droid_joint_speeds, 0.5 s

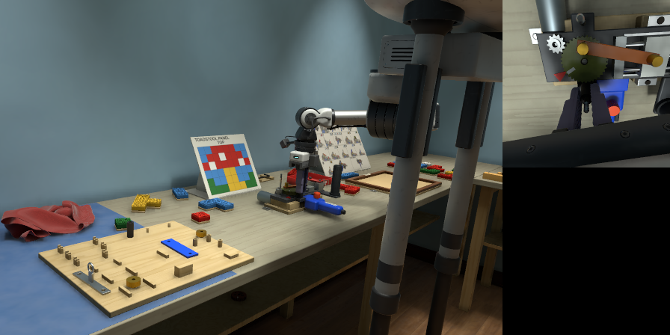R joints 82 89 -97 136 -95 86 40, 560 -77 75, -1 1 -100, 25 -97 -1, 14. Torso joints 617. Base. Camera -254 925 397, 71 -68 -20, -68 -73 7

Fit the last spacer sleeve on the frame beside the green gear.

[0.00, 0.02, 0.05, 0.01, 0.06, 0.02, 0.00, 0.73, 0.000, 0.000, 0.000, 0.000]
